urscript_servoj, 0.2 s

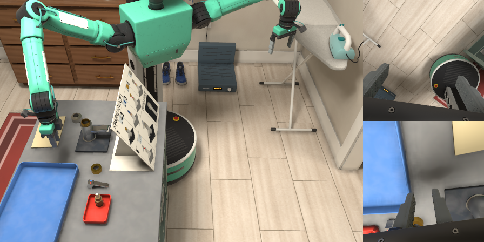R joints -6 126 -29 96 -51 54 -75, 445 -661 125, 5 -2 -100, -88 47 -6, 28. L joints 144 70 -127 104 109 -100 30, 510 468 266, 0 0 -100, 0 -100 0, 110. Torso joints 618. Base. Camera 1519 -688 1187, -61 36 -70, 50 87 1
servoj([-0.1084, 2.1924, -0.4978, 1.6761, -0.8943, 0.9345, -1.3150]) # right
rq_move(191) # right
servoj([2.5069, 1.2225, -2.2156, 1.8158, 1.8938, -1.7416, 0.5226]) # left
rq_move(0) # left
set_torso([0.618])
set_base([0.000, 0.000, 0.0000])

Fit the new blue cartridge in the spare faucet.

servoj([0.0637, 2.2375, -0.6990, 1.7845, -0.8961, 0.9096, -1.3648]) # right
servoj([2.5061, 1.2227, -2.2161, 1.8163, 1.8924, -1.7403, 0.5225]) # left
set_base([0.000, 0.000, 0.0002])
